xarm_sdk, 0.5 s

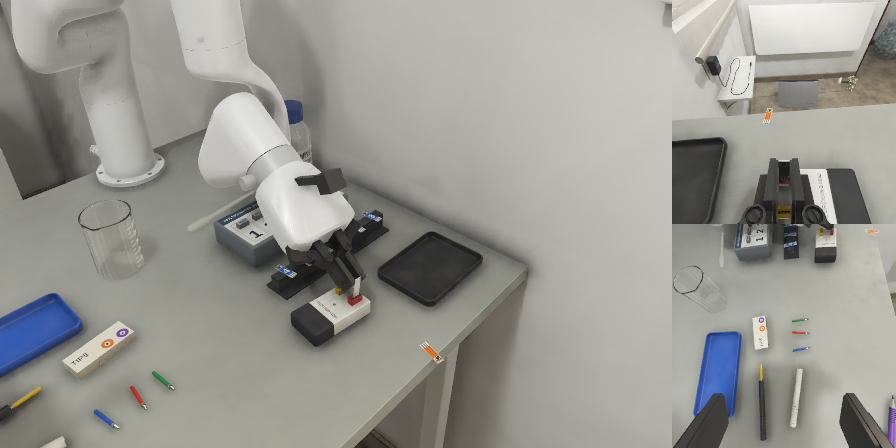R 464 -132 978, -3 57 -82, 97 -17 -15, 89. L 611 243 847, 82 -23 -52, -27 -96 0, 9. Camera 910 -198 1298, -47 67 -58, 83 56 -2
right.set_servo_cartesian([463.6, -132.2, 977.7, -169.7, -33.2, 74.3])
right.set_gripper_position(850)
left.set_servo_cartesian([610.9, 242.8, 846.5, -179.8, -58.8, -16.0])
left.set_gripper_position(85)

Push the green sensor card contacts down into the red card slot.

right.set_servo_cartesian([463.6, -132.2, 977.7, -169.6, -33.2, 74.3])
left.set_servo_cartesian([602.3, 244.7, 838.6, -180.3, -56.9, -15.5])
left.set_gripper_position(0)
